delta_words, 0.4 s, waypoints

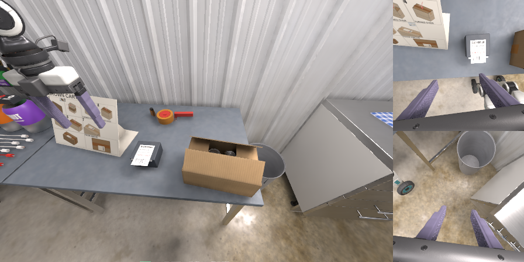R 740 401 153, -10 98 14, 82 0 57, 60. L -360 282 308, 0 100 0, 100 0 0, 100. Base. Head 0 46. Camera 1364, 0 72 70, 100 0 0

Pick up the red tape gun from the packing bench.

R right 0 tipaway 0 L right 0 B493500507
